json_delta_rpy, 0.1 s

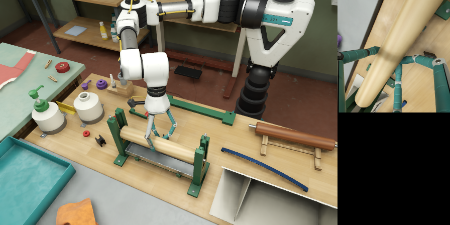R 622 -241 138, 25 8 -96, -97 -3 -26, 35, tips 0 -38 198, 5 16 193, -5 16 194. Base. Camera 1010 39 830, -57 -34 -75, -46 89 -5

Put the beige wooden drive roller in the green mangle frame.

{"arm": {"position": {"x": -0.1, "y": -0.3, "z": -5.2}, "grip": 0.12}}
